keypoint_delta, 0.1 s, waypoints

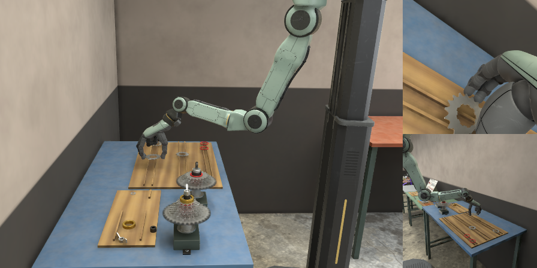R -201 605 1595, -1 100 -2, -100 -1 1, 66, tips 19 13 148, 31 98 150, 8 98 150, -13 50 72. Base. Camera 678, 1 30 95, 100 -2 0

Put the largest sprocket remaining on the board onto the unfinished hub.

R529454452486500501514500499t500503501i500499500m500498500r500500500 B500500500
